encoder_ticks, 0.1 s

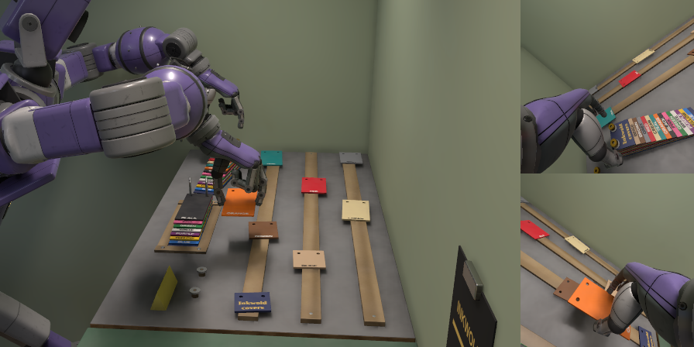R joints 147 50 -109 134 -116 85 -80, 470 -150 108, 2 0 -100, 97 -26 2, 35, tips 15 11 125, 15 79 125, 6 44 65, -10 41 58. L joints 111 79 -67 115 80 -67 22, 507 308 122, 0 0 -100, -96 27 0, 49, tips 15 -3 125, 15 -90 126, 6 -43 74, -10 -40 66. Torso joints 348. Base. Camera 286 -1202 558, 19 92 -35, 98 -21 0
3718,2616,811,3572,725,3014,1143,35,15,11,125,15,79,125,6,44,65,-10,41,58,3312,2948,1284,3360,2961,1287,2296,49,15,-3,125,15,-90,126,6,-43,74,-10,-40,66,348,0,0,2048

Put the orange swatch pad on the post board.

3705,2503,848,3583,761,3070,1257,21,16,25,123,16,66,124,6,45,64,-10,41,57,3311,2948,1284,3359,2962,1288,2295,49,15,-3,125,15,-91,126,6,-44,74,-10,-40,65,348,0,0,2048
